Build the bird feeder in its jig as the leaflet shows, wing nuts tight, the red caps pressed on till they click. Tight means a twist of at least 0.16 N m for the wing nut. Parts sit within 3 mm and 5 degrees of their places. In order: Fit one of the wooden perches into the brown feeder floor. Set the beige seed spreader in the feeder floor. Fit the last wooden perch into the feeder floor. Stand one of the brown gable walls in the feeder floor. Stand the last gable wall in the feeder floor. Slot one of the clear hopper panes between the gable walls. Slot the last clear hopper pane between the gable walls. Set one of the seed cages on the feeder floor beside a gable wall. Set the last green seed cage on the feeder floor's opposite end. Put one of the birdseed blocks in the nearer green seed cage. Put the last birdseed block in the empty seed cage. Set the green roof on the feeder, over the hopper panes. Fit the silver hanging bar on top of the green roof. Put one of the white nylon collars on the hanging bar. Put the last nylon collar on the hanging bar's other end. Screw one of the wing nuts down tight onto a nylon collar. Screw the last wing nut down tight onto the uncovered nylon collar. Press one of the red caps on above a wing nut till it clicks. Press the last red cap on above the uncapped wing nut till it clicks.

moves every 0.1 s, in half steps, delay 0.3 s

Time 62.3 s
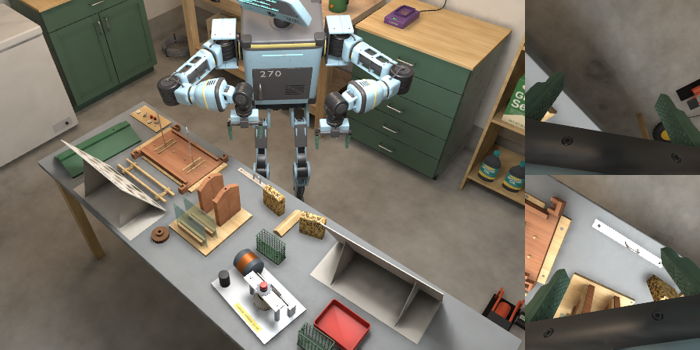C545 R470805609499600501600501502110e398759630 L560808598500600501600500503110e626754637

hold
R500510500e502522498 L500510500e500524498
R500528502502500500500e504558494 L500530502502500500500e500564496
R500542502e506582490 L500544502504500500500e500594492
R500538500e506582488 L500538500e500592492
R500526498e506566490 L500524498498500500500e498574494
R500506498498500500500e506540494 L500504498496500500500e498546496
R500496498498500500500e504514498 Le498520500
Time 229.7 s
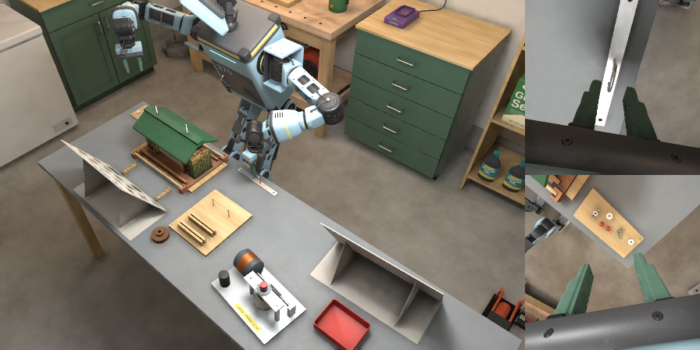C545 R338780705501600501402501480050e338742780 L482839595500600501569499573028e555761599

R496500506502502500500
hold
hold
L500520500
L498540498498500500500
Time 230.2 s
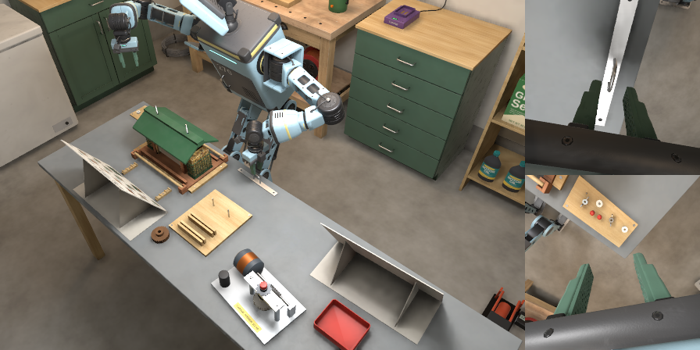C545 R334780710501600501401501485050e339744784 L482839595500600501569499573028e555761599

R500500498 L498552498
L498552498
L500544500
L502532500
L500516500
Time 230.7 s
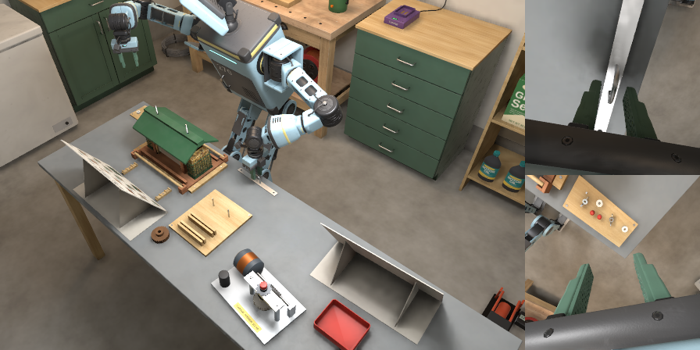C545 R334780710501600501401501485050e339744784 L482849594500600500569499573028e551763597

L500504500
hold
L500500500500500500472
L500500500
hold
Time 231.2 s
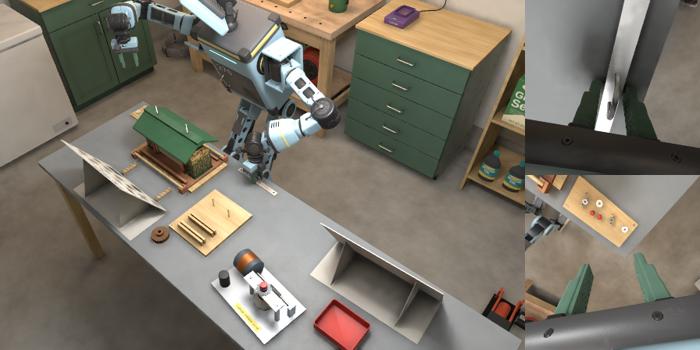C545 R335780710501600501401501485050e339744784 L482853594500600500569500573027e550764597

hold
hold
hold
L500478500
L498452500
L492428504
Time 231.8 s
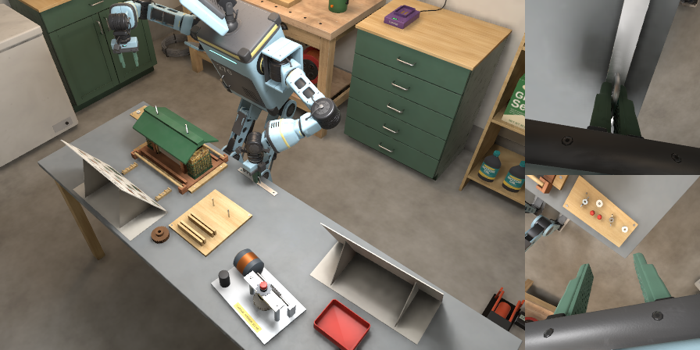C545 R334780710501600501401501485050e339744784 L482853595501600500569499573005e550764597

L484410508
L472402512e496476496
L464402514e482472488
L460404516500498500500e472470484
L460404518e470470484
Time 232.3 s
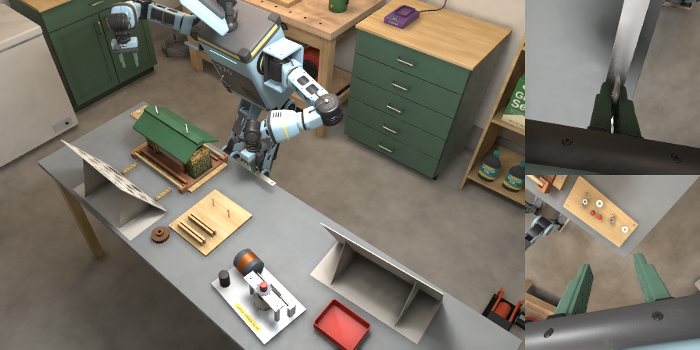C545 R335780710501600501401501485050e339744784 L477831596500600500569500573005e553760598

L458404518e462466482
L452406519e450458477
Re502496502 L442420523
L430430529
L416444535
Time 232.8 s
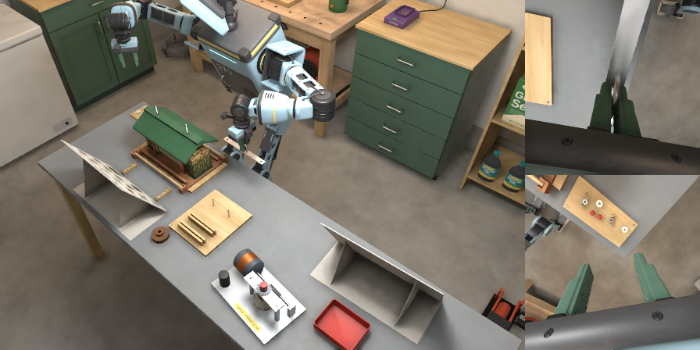C545 R335780710501600501401501485050e339744784 L467807601500600500568500573005e543750593

L410460537502498500500
L406470539
L404474539
L404474539
L406474539e398470513
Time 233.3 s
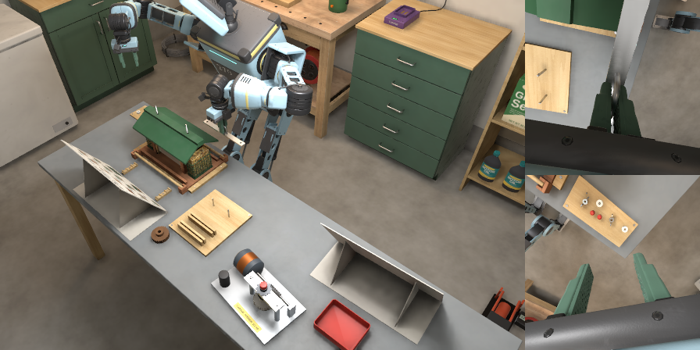C545 R334780710501600501401501485050e339743784 L444793610501600500567499574005e517740588

L406476541500498500500e400470521
L404476539e402474527
L404480539
L404484539500498502500
L410494539
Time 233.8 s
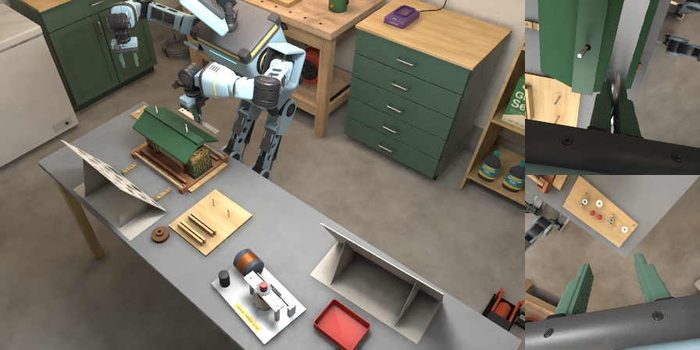C545 R334779710501600501401501485050e339743784 L415785622502600500567499575005e488733592

L414496535
L434500527
L456502518
L478502508
hold
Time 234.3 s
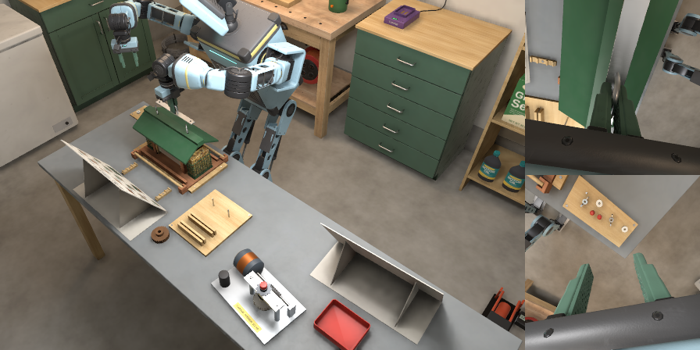C545 R334780710501600501401501485050e339743784 L394784630502600500566499575005e465732603

hold
hold
L500512498498500502500
L502522496496500502500
L502522498
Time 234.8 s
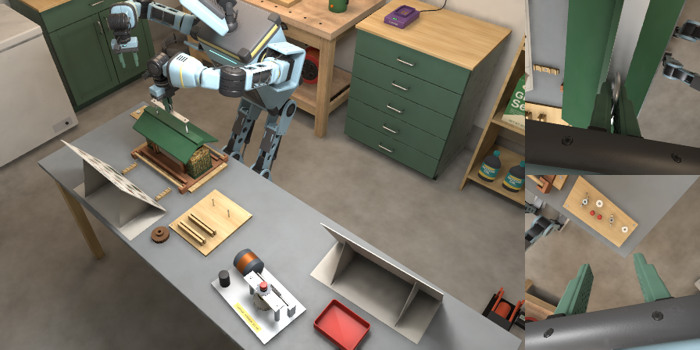C545 R335780710501600501401501485050e339743784 L392784631501600500566499575005e463732604

L500516498
L500514500
L500510500
L500506500
hold
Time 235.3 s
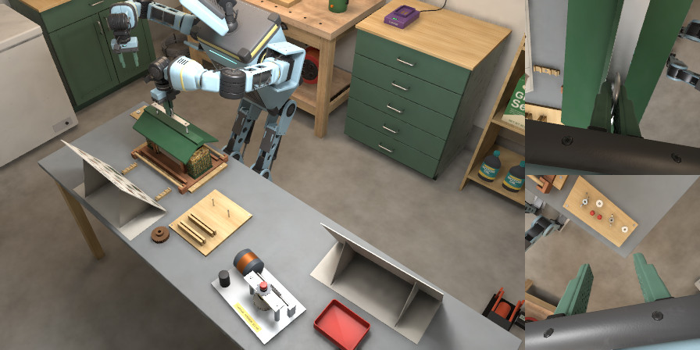C545 R334780710501600501401501485050e339743784 L392789631500600498566501575005e463734603

hold
hold
L500520500
L502540500
L502542500e500512496
L500532500
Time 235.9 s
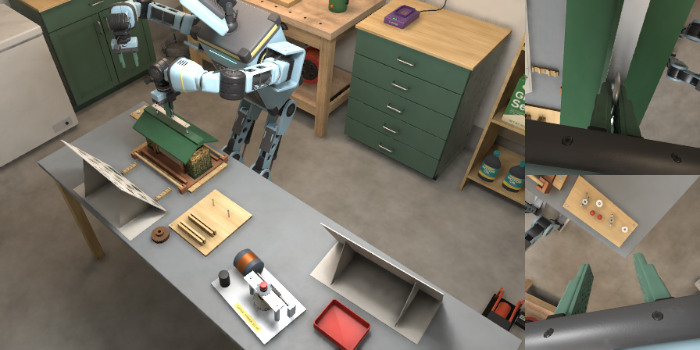C545 R335780710501600501401501485050e339743784 L392791631500600498566501575005e463736603

L500524500
L500520502
L500510500
L500504500
hold
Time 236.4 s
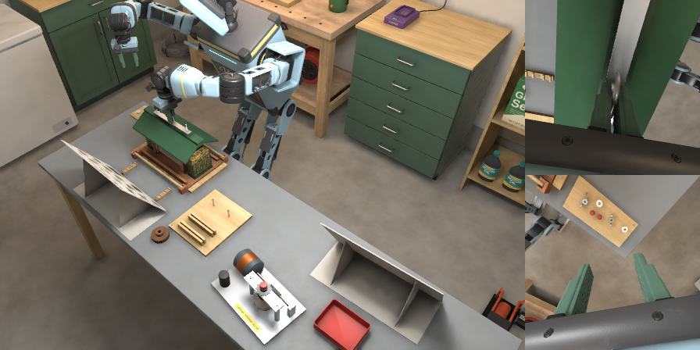C545 R335780710501600501401501485050e339743784 L392800631500600498566501575005e462739602

hold
L500504500500500500515
hold
hold
L500500500
hold
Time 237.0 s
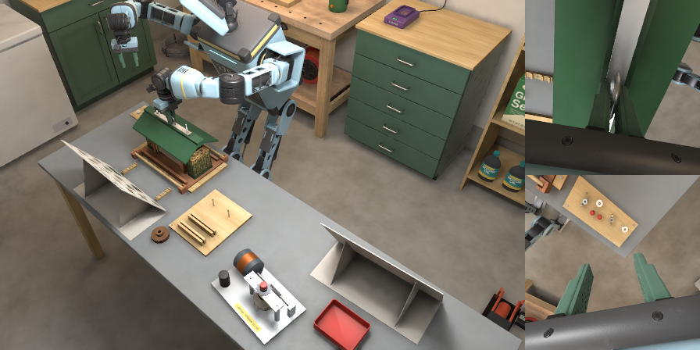C545 R335780710501600501401501485050e339743784 L392801631500600498566501575020e462739602

hold
R496526504500502500481 L500474500
R492556506 L500446500
R488580510500504500500 L500426500
R486592512500506500500 L506422498
R486600514500506500500 L530432482500494500500
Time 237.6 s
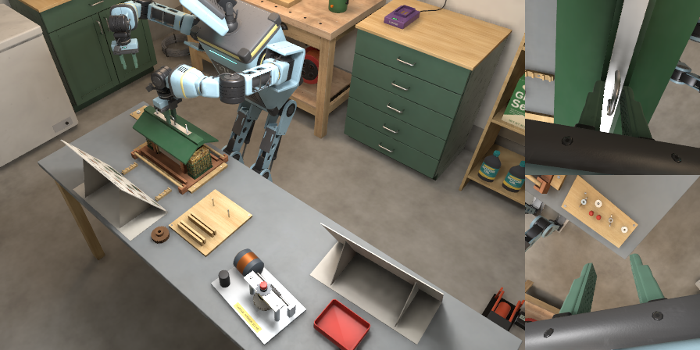C545 R334786711501600501401501486031e339745785 L392795631500600498566502575020e463736603

R486600512498506502500 L558452465500488500500
R488598512498506502500 L581476453502484500500
R488598512500506500500 L589490449502482500500e592492461
R486600512500506500500 L591498449500482498500
R484598512e498514498 L589500449500482498500
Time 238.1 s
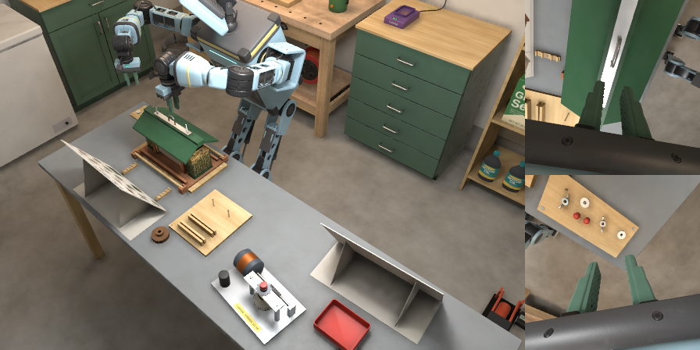C545 R330812714500600501400500491031e340754790 L403780624499600499560502580020e475730598

R486594512500504500500 L589500449500482498500
R488586510500506500500 L591500449502482500500
R492568508 L593500447502482500500
R494544506 L593498447500482498500e598512495
R496520502498502502500 L591498449500482498500e598514501
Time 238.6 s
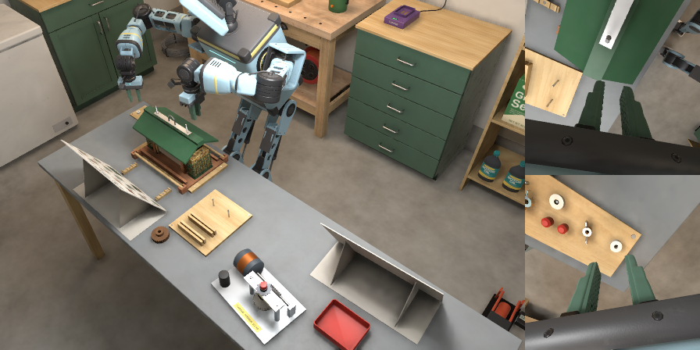C545 R326839718501600502400501496031e339759788 L428780611500600499545501589020e501731590

L591500451500482498500e594522505
R500500500500500500500 L591500449500482498500e590522511
L591498447500482498500
L587498451500484500500
L581500455500486500500
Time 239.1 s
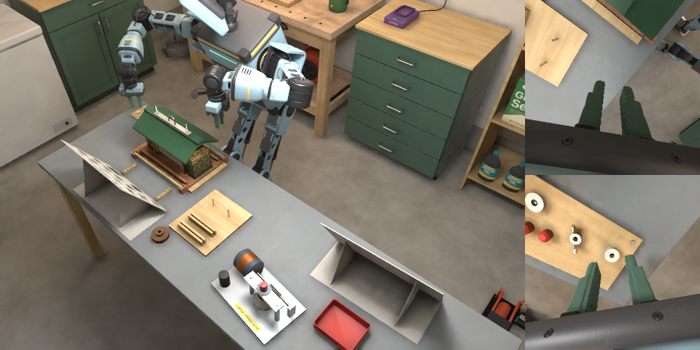C545 R325845718500600501400501498031e339760787 L453780597500600500529500596020e528737591

L562500465500488498500
L540500476500490498500
L520500488
R500500500
hold
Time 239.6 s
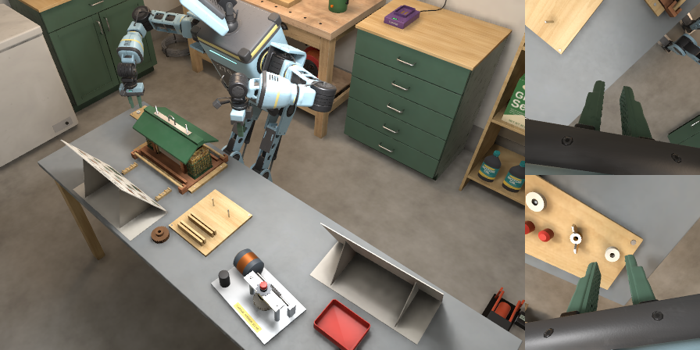C545 R325845718501600501400501497031e339760787 L472779586500600500517500599020e545744595

hold
R500520500
R500540500
R500542500
R500532498
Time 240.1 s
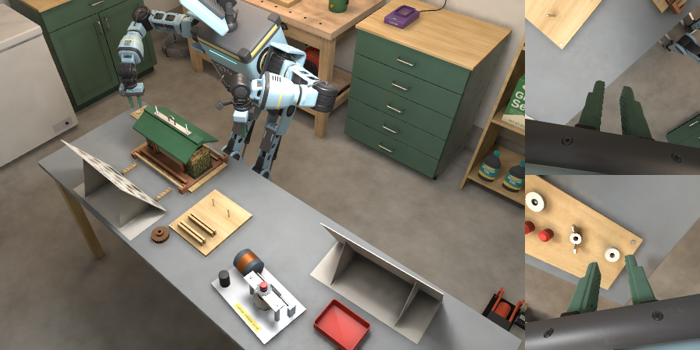C545 R325846718500600501400501497031e339761787 L473779586500600500517500599020e546744596

R500518500
R500506500
hold
R500500500498500500479
hold
